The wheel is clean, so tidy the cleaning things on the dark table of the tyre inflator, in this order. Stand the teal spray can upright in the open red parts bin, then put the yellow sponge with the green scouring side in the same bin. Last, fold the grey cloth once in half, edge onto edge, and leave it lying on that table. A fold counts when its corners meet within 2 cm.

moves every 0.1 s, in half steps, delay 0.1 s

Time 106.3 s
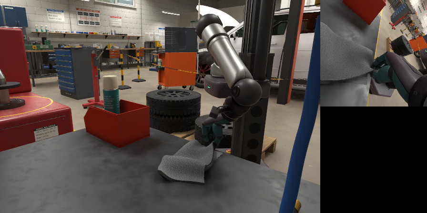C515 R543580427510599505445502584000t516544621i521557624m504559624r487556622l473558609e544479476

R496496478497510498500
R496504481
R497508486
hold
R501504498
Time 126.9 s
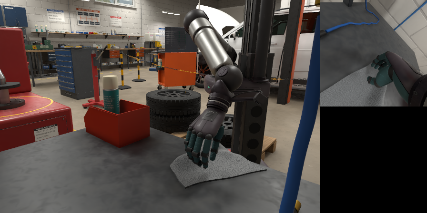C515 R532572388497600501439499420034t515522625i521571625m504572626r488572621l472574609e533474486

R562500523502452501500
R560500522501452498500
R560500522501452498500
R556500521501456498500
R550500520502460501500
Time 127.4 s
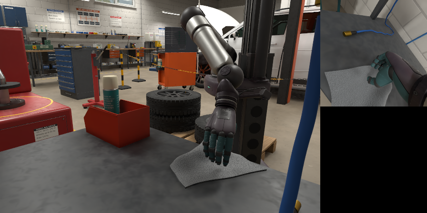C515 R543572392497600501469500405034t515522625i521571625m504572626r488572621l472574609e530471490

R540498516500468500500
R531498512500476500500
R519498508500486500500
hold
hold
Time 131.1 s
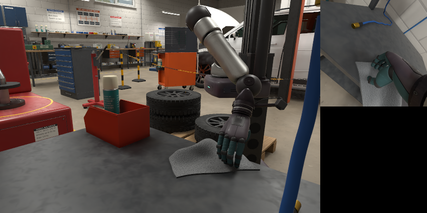C515 R554581403497600502441500419033t516524624i521572625m504571625r488572621l472574609e536471485

R489506524502550501500
R490506525500550500500t499496501
R490508525500550500500t499497500
R490508525502550501500i500501500
R490506525502550501500
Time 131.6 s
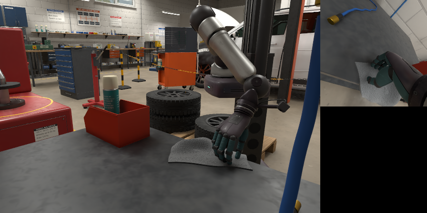C515 R552581407498600502417500444034t516522624i521570626m504571626r488572621l472574609e540472482

R490506525502550501500
R487506525502550501500
R487506525502550501500
R487506525503550499500i500502500
R487506525501550498500t499500501
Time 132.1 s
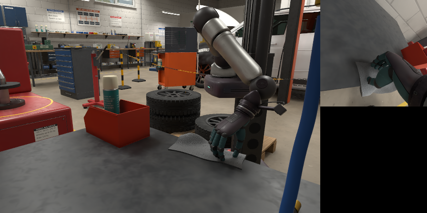C515 R550581411499600503403500474035t515521624i521570625m504571626r488572621l472574609e542474479

R487506525500550500500
R487506525502550501500m500501500
R486508527502550501500t499501500
R486508527502550501500i499501500
R486506527502550501500t499502500
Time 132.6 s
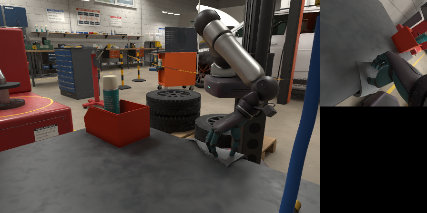C515 R547581415501600503400500508037t515520625i521572625m504571625r488572621l472574609e543476478

R486506527502548501500t499503500
R487506525502546501500t499503499
R489506524502542501500t500503499i501500500
R491506520502534501500t500503499
R494506515502524501500t501503500i501500500
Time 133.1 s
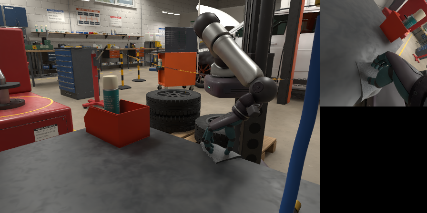C515 R545581419501600503407500537034t514522624i521571625m504571625r488572621l472574609e543479477

R496506512502516501500t501502500
hold
hold
Rt501501500
R501506503
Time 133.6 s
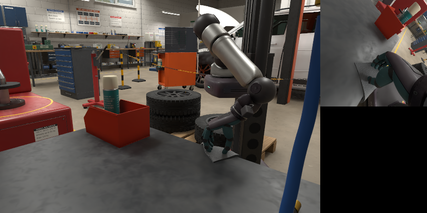C515 R544581420501600503410500544034t514523624i521571625m504571625r488572621l472574609e542480477

Rt502501500
Ri499500500
hold
hold
hold
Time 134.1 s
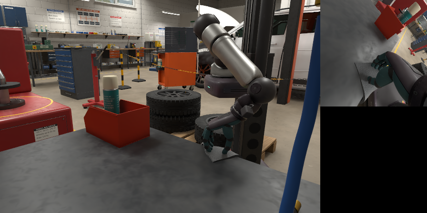C515 R544581420501600503410500544033t514523624i521571625m504571625r488572621l472574609e542480477

Ri500500501
Rt503500501
hold
hold
Ri501501500
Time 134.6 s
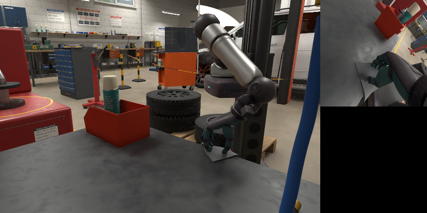C515 R544581420501600503410499544033t515523625i521571626m504572625r488572621l472574609e542480477

hold
hold
hold
R498506499500498500500t503499500
R491506492500496500500
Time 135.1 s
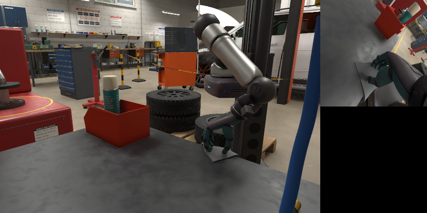C515 R544581420501600503410500544033t515523625i521571626m504572625r488572621l472574609e542480477

R482506478500490500500
R468508461501484498500i500501499
R459508447501480498500
R452508440500476500500
R449508436500476500500
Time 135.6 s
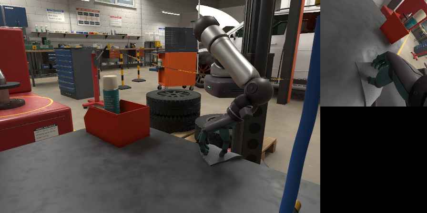C515 R539581414502600504407501536034t515522624i521572625m504571625r488572621l472574609e542482476

R449508436500476500500
R449510436500474500500
R453510438499472502500i500500501
R454510439499466502500
R456510438499462502500
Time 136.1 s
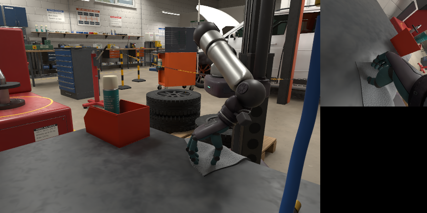C515 R528581400502600504401501517034t515522624i521571625m504571625r488572621l472574609e542488474

R455510435500458500500
R452510433500456500500
R453510431500456500500t502501500
R453510431499456502500
R457510436499458502500i500503501
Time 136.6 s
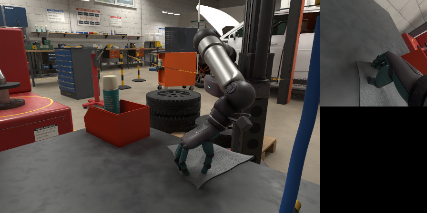C515 R519581386501600504401501488034t516522624i521570625m504571625r488572621l472574609e542495472

R461510444499462502500
R469510457500470500500t501502500
R478510468500478500500
R488510482500486500500
R494510491i501504501
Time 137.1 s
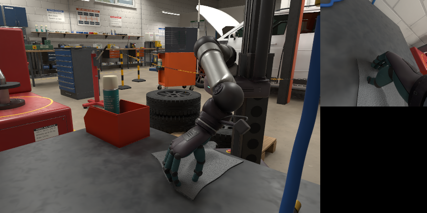C515 R513581377499600504405500469034t516522624i520570626m504571625r488572621l472574609e543501471

Ri501504500
Rt500502500
hold
hold
hold
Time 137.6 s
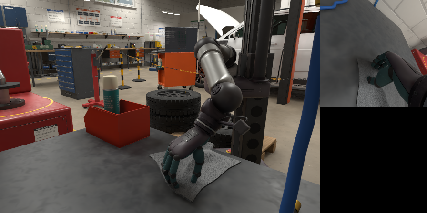C515 R512581376499600503405500467035t515522624i521572625m504572626r488572621l472574609e543501471

R503500507500502500500t500499500i500504501m500502500r500502500l500502500
R502488511498504499500
R507468522496508499500t500498500
R510448531496514499500i500502500
R514444539496522499500i500498499
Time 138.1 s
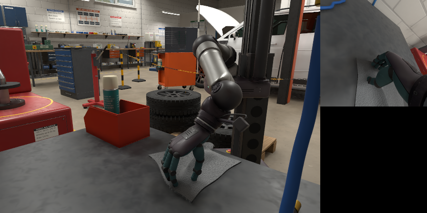C515 R513577379500600502404500471039t515521624i521576626m504574626r488574621l472576609e541496473

R515456542497532501500
R520474545500538500500
R520486548503544499500i500499500
R524492553503546499500
R525496559504548501500
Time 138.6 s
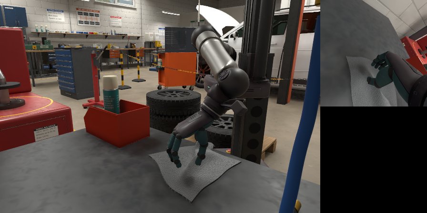C515 R516572387500600501400500496038t515521624i521574625m504574626r488574621l472576609e541489474

R527496560504548501500
R526496561504548501500
R526496561503548499500
R526498561504548498500
R523498555504544498500
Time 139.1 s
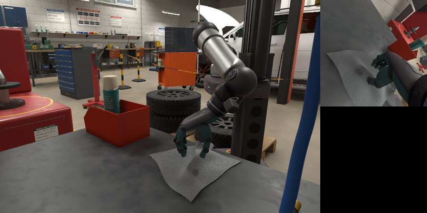C515 R522571399501600503404500530038t515521624i521573625m504574626r488574621l472576609e541487474

R520498548504538498500
R517498536503528499500
R511498527502518501500
R507498515502510501500
hold
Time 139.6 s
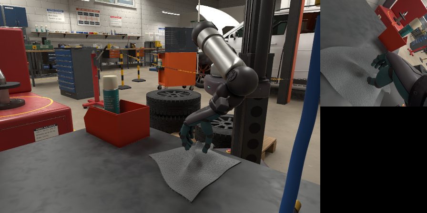C515 R524571406502600504412500547038t515521624i521573625m504574626r488574621l472576609e541486475

hold
hold
R501502503503498499500t500497500i500502500m500502500r500503500l500503500
R501504503506498499500
R503510502509496497500r500502500
R504514501515494496500
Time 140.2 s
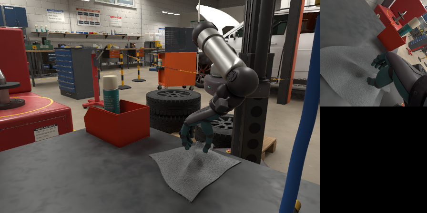C515 R525572407503600507412499547042t515519624i521575625m504575626r488576621l472578609e542488474

R506520502521490495500
R503522502521490495500
R503530502518492495500
R503532502
R503532502
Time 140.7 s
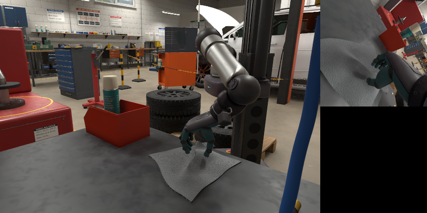C515 R525576407506598519409497542042t515518624i521575625m504576626r488576621l472578609e545495471

R503526502
R502518501
hold
hold
hold
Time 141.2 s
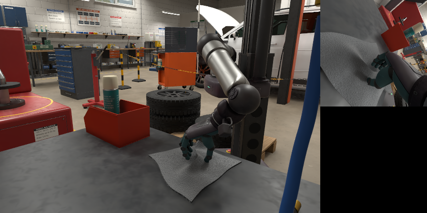C515 R526581407506598520409497542042t514518624i521575625m504576626r488576621l472578609e546498470

hold
R502504504
Rt501499500
R502506504
Rt501496501i500503500m500503500r500503500l501503500
R499506504500498500500t501495501
R497508505500494500500t501492501i500505500m500505500r500505500l500504500
R495508507t502491500l500503500
R495506507502494501500t502490500i500504500m500504500r500504500l500504500
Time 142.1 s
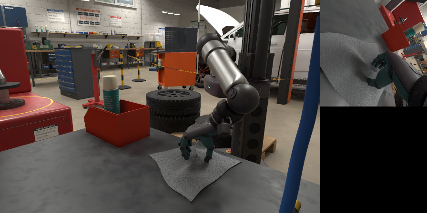C515 R525581407506598520409497540049t514516625i521579625m504580626r488580621l473582609e544497470

R497506505502494501500t502489500i500504500m500503500r500503500l500504500
R495506504502494501500t503489500i500505500m500505500r500505500l500504500
R495506504500494500500t503490500i500504500l501501500
R495506504500494500500t504489499i500506500m500505500r500505500l500504499
R494506505i500506500m500504500r500504500
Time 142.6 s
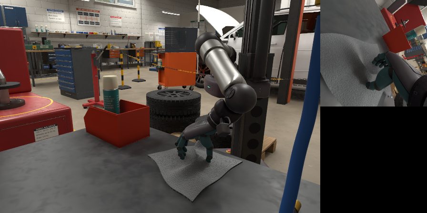C515 R523581408506598520407498537067t514503624i521585625m504586626r488586622l473587609e543496471

R492506504502496501500t503492499i500509500m500505500r500505500l500506498
R491506506502496501500i500508500r500504500l500504499
R492506504500496500500t502495500i501509499m500505500r500505500l500505498
R494506505t502498500i501506499
R494506505500496500500t501497500i501507499m500505499r500505500l500503499
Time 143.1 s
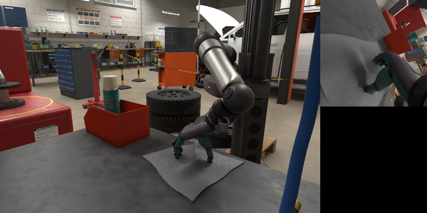C515 R522581408505598521406498534086t516493623i521596625m504593626r488594622l473594607e542495472

R494506505t501499501i500505500m500504500
R494506505t501497501i500506500m500505500r500505500l499506497
R494506505500498500500t501499501
R494506505t501498500i500504499m500505500r500505500l500506497
R494506505502496501500t502500500i500502499
